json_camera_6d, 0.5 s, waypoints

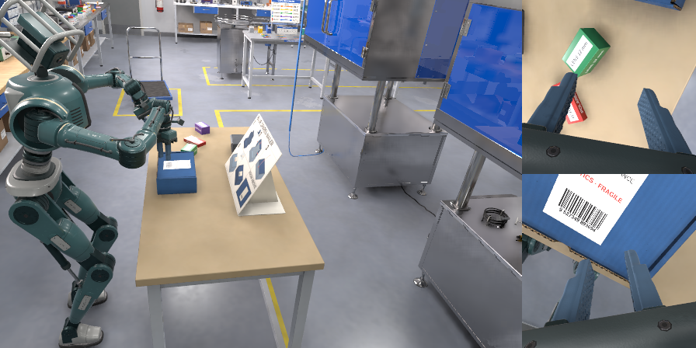R -398 -74 1578, -6 88 48, 84 30 -45, 31. L -473 -224 1772, 43 74 52, -88 46 7, 60. Base. Camera 1686, 7 -87 -48
{"right": {"position": [-0.398, -0.074, 1.578], "rotation": [0.541, -0.373, 0.754, 0.839, 0.304, -0.451], "gripper": 0.031}, "left": {"position": [-0.473, -0.224, 1.772], "rotation": [0.188, 0.490, -0.851, -0.883, 0.464, 0.072], "gripper": 0.060}, "base": [0.000, 0.000, 0.000]}

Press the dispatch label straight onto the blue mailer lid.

{"right": {"position": [-0.387, -0.065, 1.459], "rotation": [0.540, -0.371, 0.755, 0.839, 0.307, -0.449], "gripper": 0.060}, "left": {"position": [-0.474, -0.224, 1.771], "rotation": [0.188, 0.490, -0.851, -0.883, 0.464, 0.072], "gripper": 0.060}, "base": [0.000, 0.000, 0.000]}
